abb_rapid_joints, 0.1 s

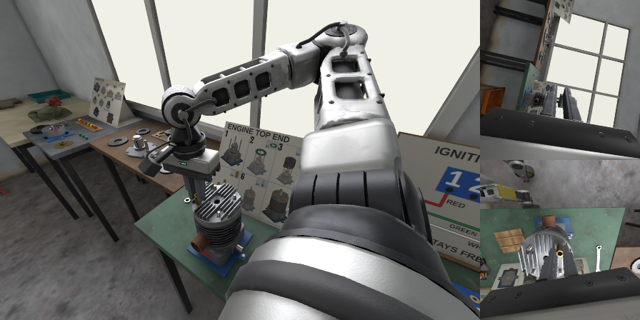R joints -27 114 27 129 -75 75 -51, 326 -294 215, 0 0 -100, 99 15 0, 12. L joints 14 46 -2 84 -47 72 9, 480 270 219, 36 -93 0, 0 0 100, 13. Torso joints 485. Base. Head -60 34. Camera 84 -76 526, 41 -72 -57, -87 -50 0
T_ROB_R: MoveAbsJ [-27.3,113.7,26.8,129.4,-75.1,74.6,-50.6], vmax, fine, tool0;
T_ROB_R: g_MoveTo 12.2;
T_ROB_L: MoveAbsJ [14.2,45.9,-2.2,84.0,-47.5,72.3,8.7], vmax, fine, tool0;
T_ROB_L: g_MoveTo 12.6;
Set_torso [484.9];
Set_base [0.0,0.0,0.0];
Set_head [-60.2,34.4];

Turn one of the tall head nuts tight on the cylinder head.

T_ROB_R: MoveAbsJ [-25.9,115.4,24.5,129.3,-74.0,73.3,-23.5], vmax, fine, tool0;
T_ROB_R: g_MoveTo 7.8;
T_ROB_L: MoveAbsJ [14.1,45.9,-2.1,84.1,-47.4,72.2,8.8], vmax, fine, tool0;
Set_head [-60.1,34.4];
